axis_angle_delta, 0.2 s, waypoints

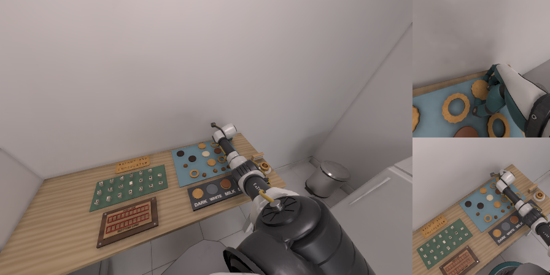R 542 -615 8, 22 11 -97, 42 -91 -1, 32, tips 16 15 109, 15 79 109, 6 44 71, -10 40 63, -21 39 57. Base. Camera 62 -60 661, 58 -49 -65, -64 -77 1

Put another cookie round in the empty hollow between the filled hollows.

position: 0.0 0.0 1.1; rotation: -0.98 -0.20 0.02 0.2; gripper: 1.7; thumb: -0.1 0.3 0.0; index: 0.0 -0.4 -0.1; middle: 0.0 0.0 -0.2; ring: 0.0 0.0 -0.3; little: 0.0 0.0 -0.1
base: 0.0 0.0 0.0
